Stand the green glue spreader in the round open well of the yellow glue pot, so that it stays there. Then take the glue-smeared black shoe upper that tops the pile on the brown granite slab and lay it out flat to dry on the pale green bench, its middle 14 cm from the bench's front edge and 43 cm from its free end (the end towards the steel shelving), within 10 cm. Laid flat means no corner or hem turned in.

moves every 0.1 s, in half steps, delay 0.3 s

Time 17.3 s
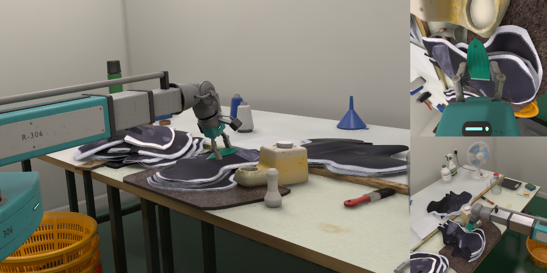C513 R511597623538589525448543426040e475553591

R534450479481476448500
R529448482478476449500
R523446488476474451500
R518444491474474450500
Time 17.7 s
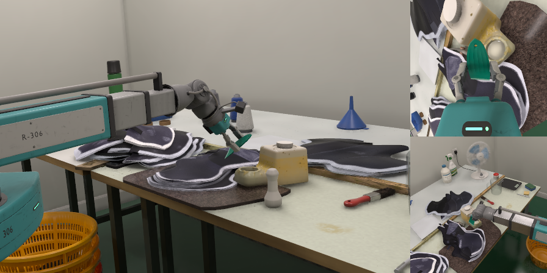C513 R520589618565572523479546414040e471553586

R511444493473474452500
R506446495473474454500
R501446498472474456500
R496450501473476458500
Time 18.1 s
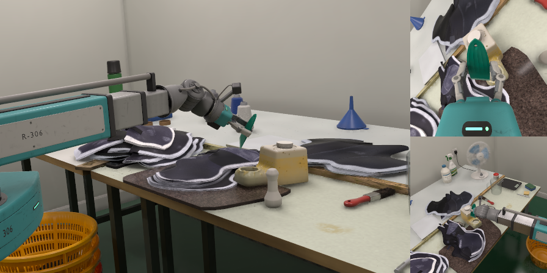C513 R525578615583549526511531406040e467554582

R492458504476480463500
R492468504481484473500
R492478504487488481500
R496486501493494489500
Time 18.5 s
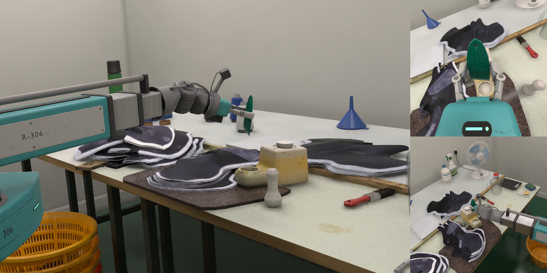C513 R525567615590528534534505406040e464553578

hold
hold
hold
R500504500
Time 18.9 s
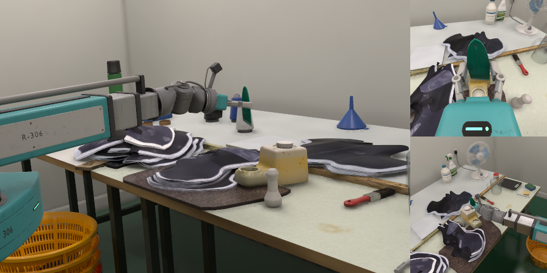C513 R523563615590520538540492409040e463553577

R500514500e500514500
R500528500e500528500
R500542500e502538501
R500554500e502544501
R500556500e502546501
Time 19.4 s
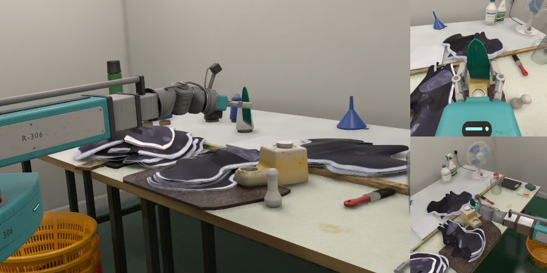C513 R523565615590521538540492409040e463556577

R500552500e502544501
R500550500e502544501
R500550500e500544500
R500552500e502544501
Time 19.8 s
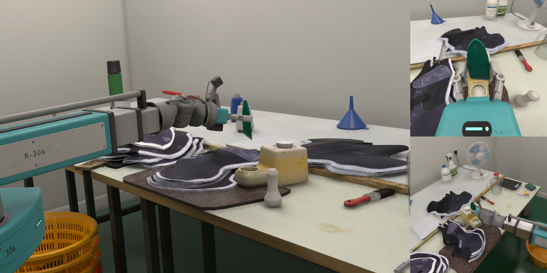C513 R523576615590522538540492409040e463566577

R500550500e500544500
R500548500e500544500
R500542500e500544500
R500530500e498536499
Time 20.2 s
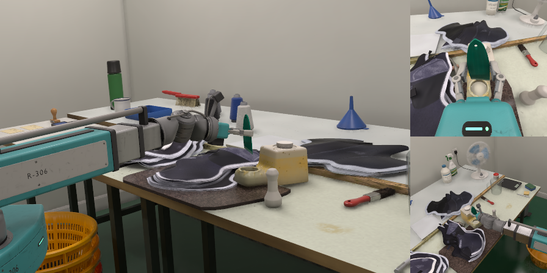C513 R523586615590522538540492409040e463576577

hold
hold
hold
R500500500
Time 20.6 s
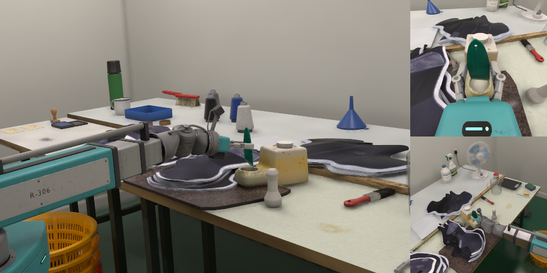C513 R524594615590521538540492409040e463584577

hold
R500502500
R500510500e500512500
R500526500e500528500
R500540500e500540500
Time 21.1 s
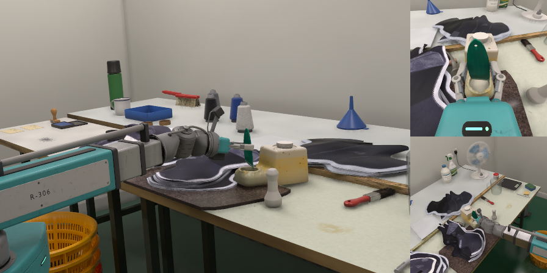C513 R524594615590521538540492409040e463583577

R500544500e500544500
R500540500e500540500
R500524500e500526500
hold
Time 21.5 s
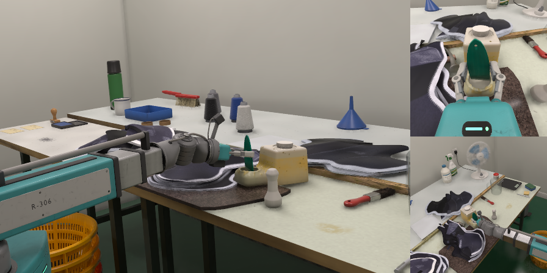C513 R524601615590521538540492409040e463591577

hold
hold
hold
R500500500
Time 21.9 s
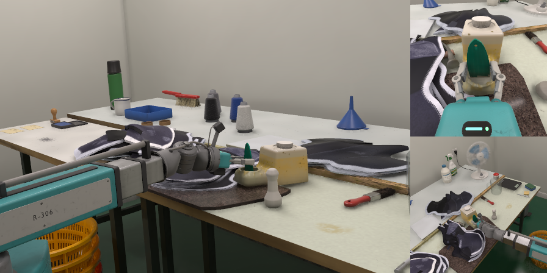C513 R524604615590520538540492409040e463594577

hold
R500502500
R500506500e500506500
R500508500e500510500
R500508500e500510500
R500498500e500498500
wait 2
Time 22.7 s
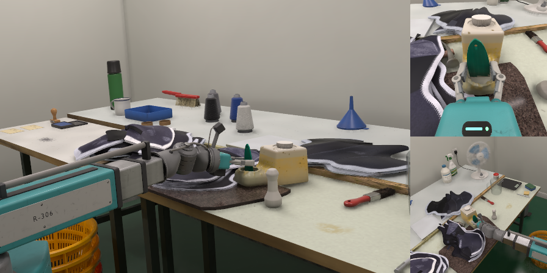C513 R523605615590520538540492409040e463595577

hold
hold
R500500500500500500510
R500500500500500500504
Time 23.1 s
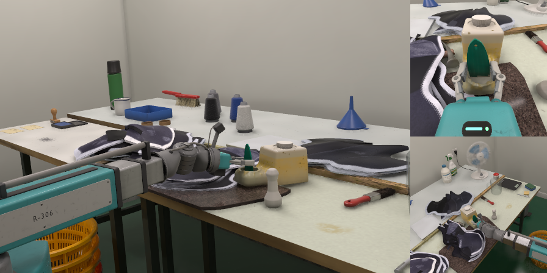C513 R524605615590521538540492409040e463595577

R500500500500500500507
hold
hold
hold
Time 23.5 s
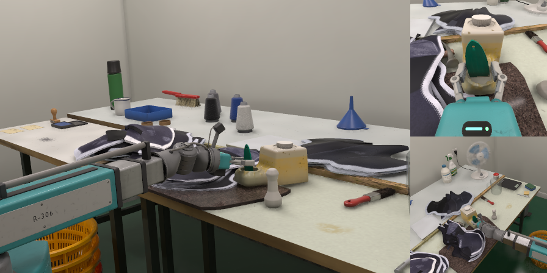C513 R524605615590521538540492409044e463595577

R500500500500500500518
hold
hold
hold
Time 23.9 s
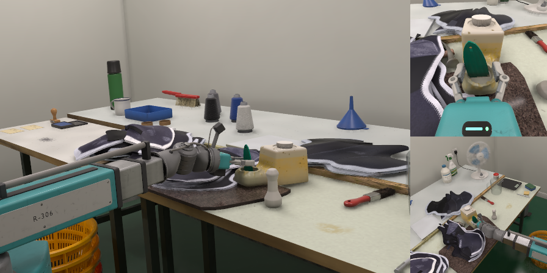C513 R524605615590521538540492409049e463595577

hold
hold
hold
hold
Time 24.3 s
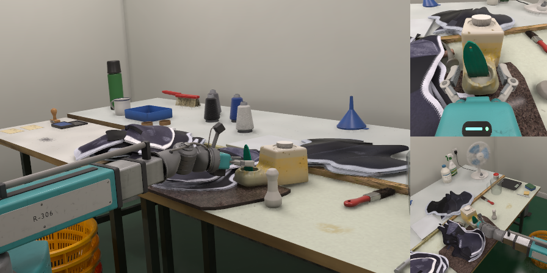C513 R524605615590521538540492409066e463595577

R500498500
R500490500e500490500
R500478500e500478500
R500464500e500464500
R500454500e500458500
R500446500e498454499
R500442500e498456499
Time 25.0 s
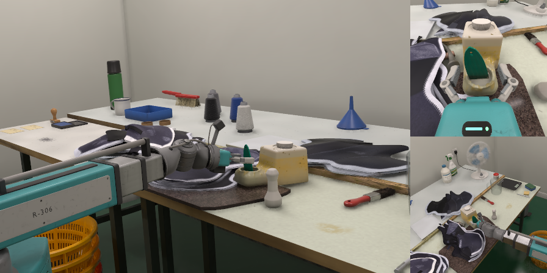C513 R524601615590521538540492409066e463590577

R500444500e498456499
R500448500e500456500
R500448500e500456500
R500448500e500456500
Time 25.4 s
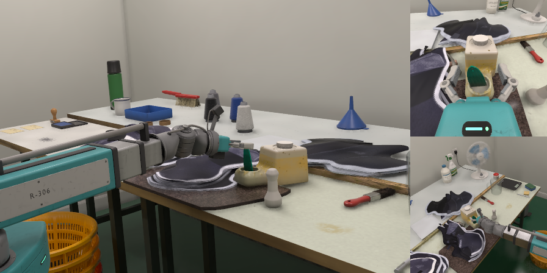C513 R524590615590519538540492409066e463580577

R500450500e500456500
R500448500e500456500
R500450500e500456500
R500450500e500456500
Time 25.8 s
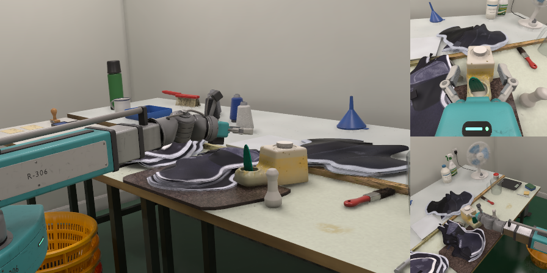C513 R524580615590519538540492409066e463570577

R500448500e500456500
R501446498e498456499
R500448500e498456499
R500450500e500456500
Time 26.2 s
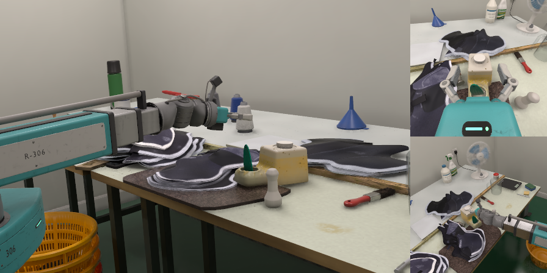C513 R524570615590519538540492409066e463560577

R500458500e500456500
R500468500e500462500
R500482500e500480500
hold
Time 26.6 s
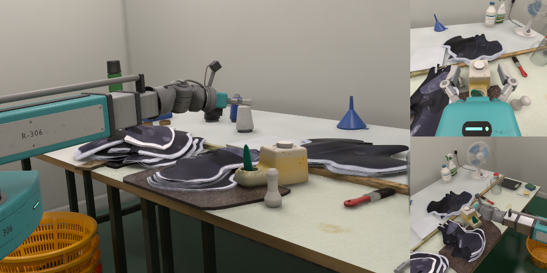C513 R524560615590520538540492409066e463550577

hold
R506512506505508510472
R513526512512516523500
R518542522518524535500
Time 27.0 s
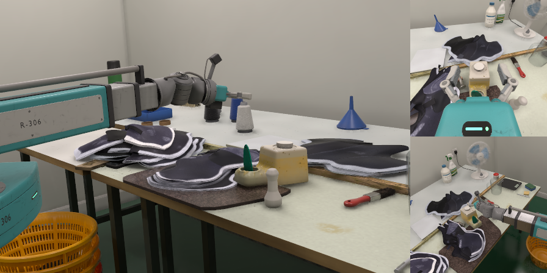C513 R524558615590521538540492409066e463548577

R517554526522530543500
R511562533521534548500
R504566535518534550500
R494566538516534551500
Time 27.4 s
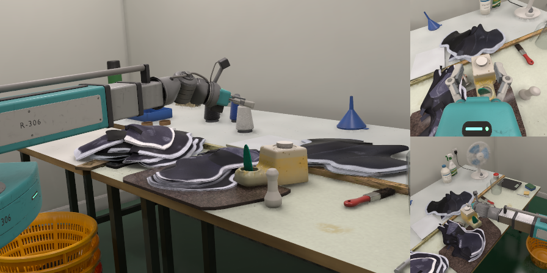C513 R527566620589537527524512404047e468548586

R486564540513534552500
R476562543511532552500
R469560545509532553500
R462556549506530554500
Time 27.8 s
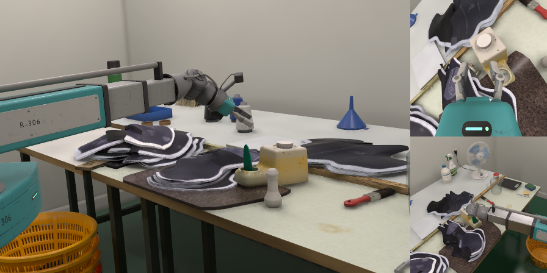C513 R526580628574566512492527404038e474548601

R454548553504528556500
R447540555501528557500
R443532556499526558500
R445522550496522553500
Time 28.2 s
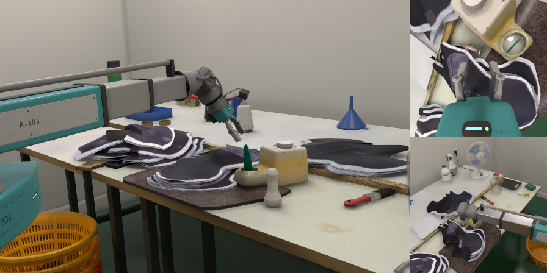C513 R518591638545589502461522411038e481548616

R451510543494518546500
R460504536495512536500
R471500527496508526500
R483498514497504516500
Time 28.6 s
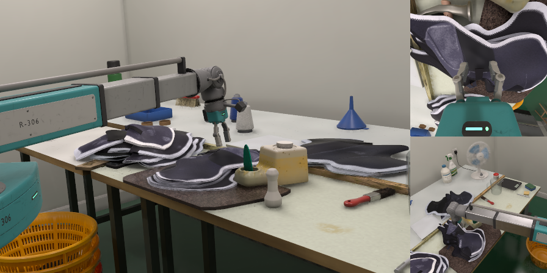C513 R506596649508600495441500419038e488548630

hold
hold
hold
hold
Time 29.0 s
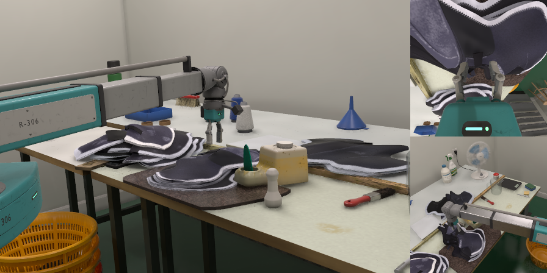C513 R502596653495600493439491421038e490548635

R500510500e501510498
R500526500e501526498
R500540500e501540498
R500542500e500542500
R500532500e500534500
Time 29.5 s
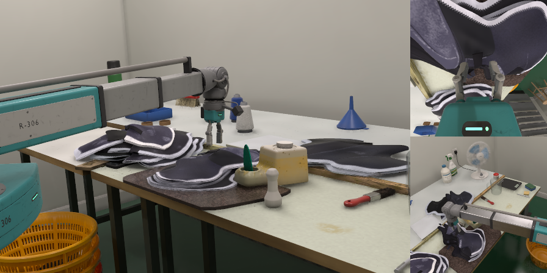C513 R502599652495600493439491421038e490550635

R500516500e500516500
hold
hold
R500498500500500500462
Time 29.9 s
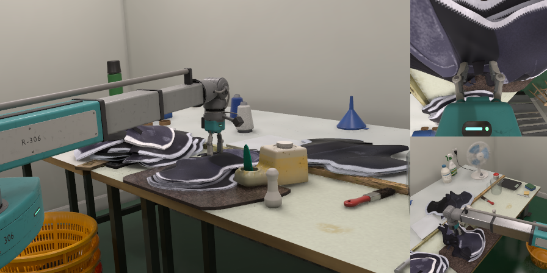C513 R502606653495600493439491421038e490557635

hold
hold
hold
hold
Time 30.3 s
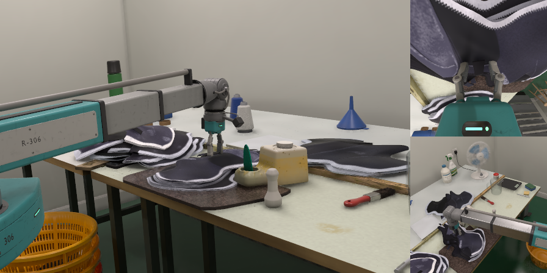C513 R502606653495600493439491421032e490557635

hold
hold
hold
hold
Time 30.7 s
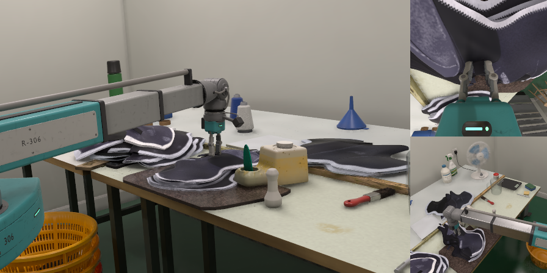C513 R502606652495600493439491421020e490557635

hold
R500498500
R500490500e500490500
R500480500e500480500
R500470500e500470500
R500462500e500462500
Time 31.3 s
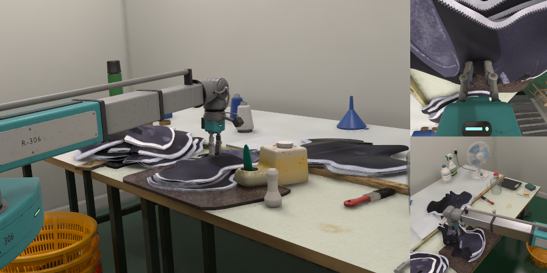C513 R502605652495600493439491421019e490556635

R500452500e500458500
R500444500e502456501
R500442500e502456501
R500442500e500456500
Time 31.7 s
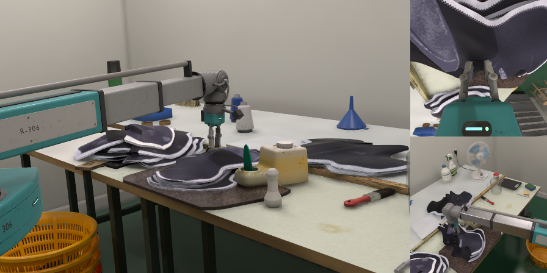C513 R502597652495600493439491421019e490549635

R500440500e500456500
R500442500e500456500
R500442500e500456500
R500442500e501456498
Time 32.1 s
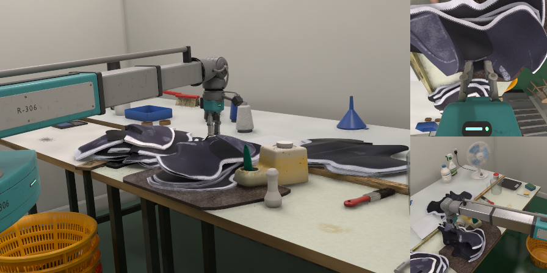C513 R502587653494600492439491421019e490538635

R500442500e501456498
R500440500e500456500
R500440500e500456500
R500442500e500456500
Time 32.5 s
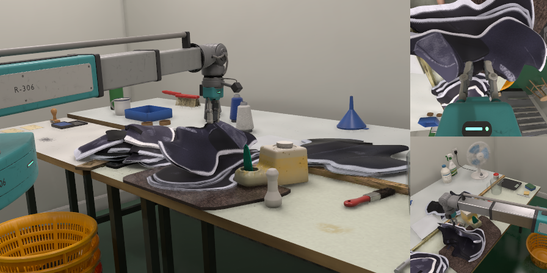C513 R502577653494600492439491421019e490529635

R500440500e500456500
R500442500e501456498
R500442500e501456498
R500442500e501456498
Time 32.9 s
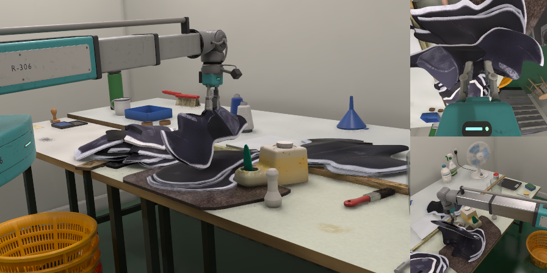C513 R502567653494600492439491421019e490519635

R500442500e498456499
R500442500e499456497
R498444499e499456497
R498450499e499456497
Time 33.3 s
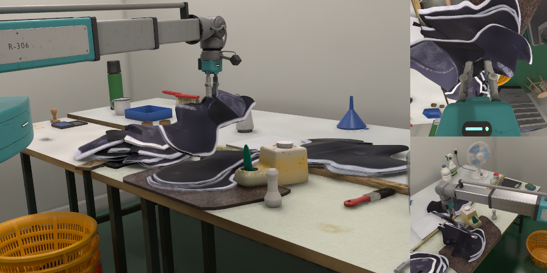C513 R502557653494600493439491421019e490508635

R500460500e499460497
R500474500e501474498
R500488500e501490498
R500498500
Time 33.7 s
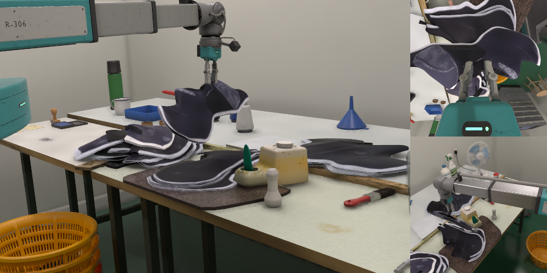C513 R502548653495600493439491421019e490499635

hold
hold
hold
hold
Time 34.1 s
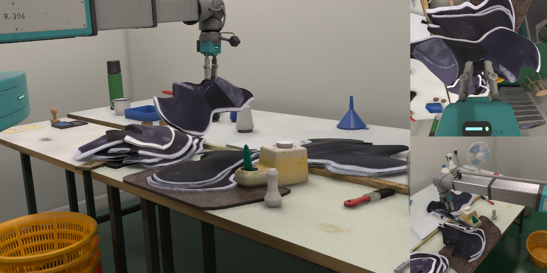C513 R502546653495600493439491421019e490498635

hold
hold
hold
hold
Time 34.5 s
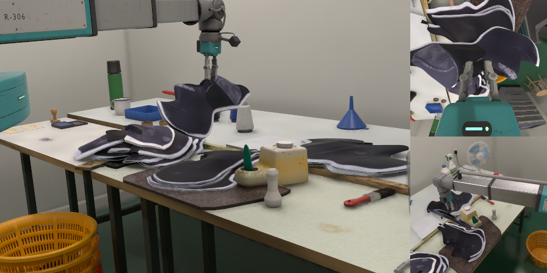C513 R502546653495600493439491421019e490498635

hold
hold
hold
hold
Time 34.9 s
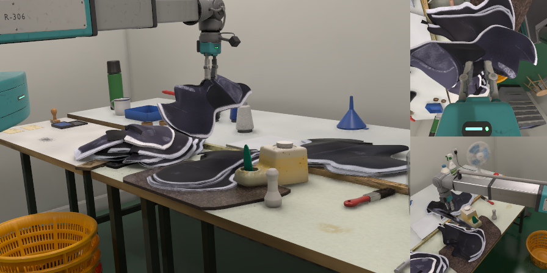C513 R502546653495600493439491421019e490498635

hold
hold
hold
hold
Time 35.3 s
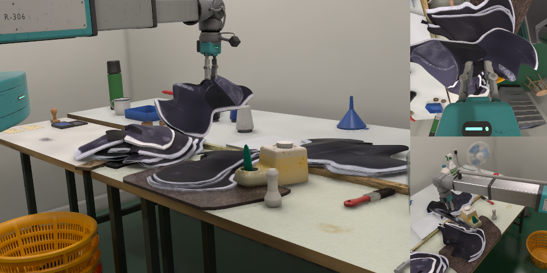C513 R502546653495600493439491421019e490498635

hold
hold
hold
hold
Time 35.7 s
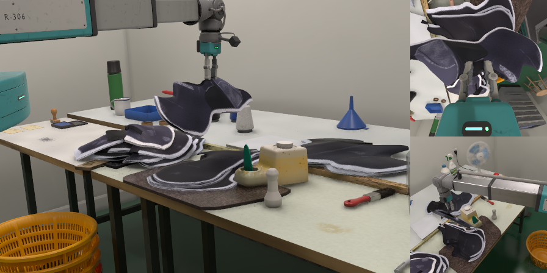C513 R502546653495600493439491421019e490498635

hold
hold
hold
hold
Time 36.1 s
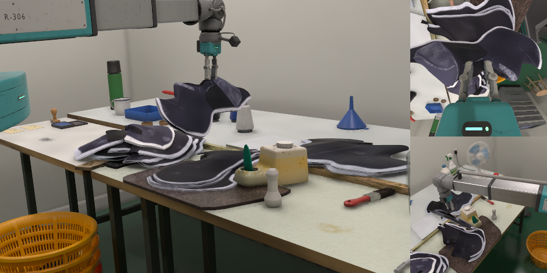C513 R502546653495600493439491421019e490498635

hold
hold
hold
hold
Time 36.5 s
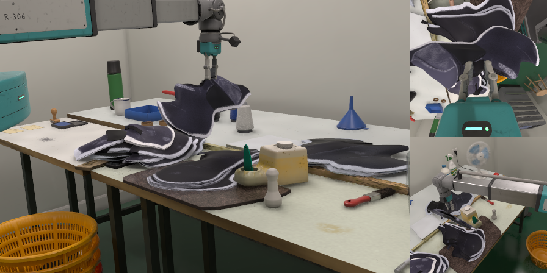C513 R502546653495600493439491421019e490498635

hold
hold
hold
hold
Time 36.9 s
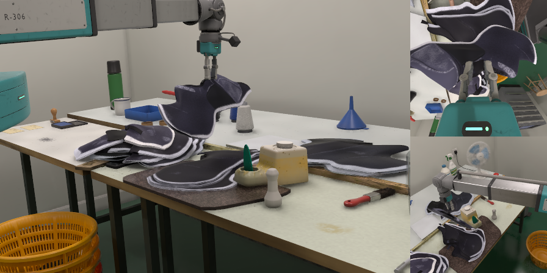C513 R502546653495600493439491421019e490498635

hold
hold
hold
hold
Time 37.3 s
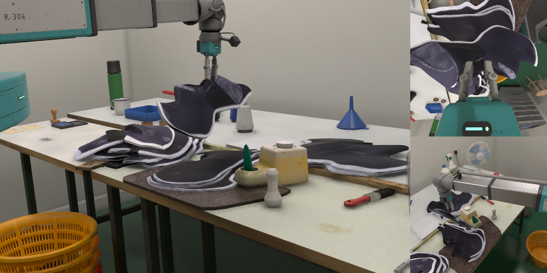C513 R502546653495600493439491421019e490498635

hold
hold
hold
hold
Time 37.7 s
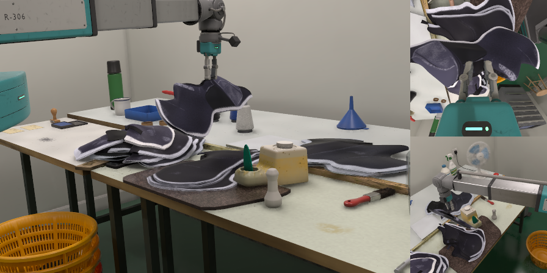C513 R502546653495600493439491421019e490498635

hold
hold
R506500487500504500500
R514500475500506500500
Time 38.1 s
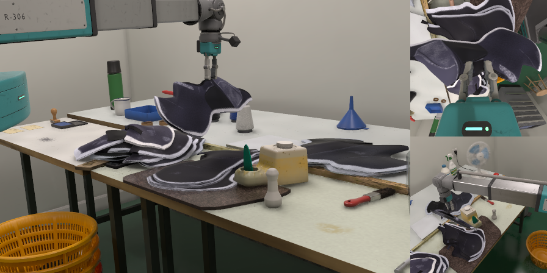C513 R502546653495600493439491421019e490498635

R523498461500510500500
R530500451500514500500
R537500436500516500500
R542500427500518500500
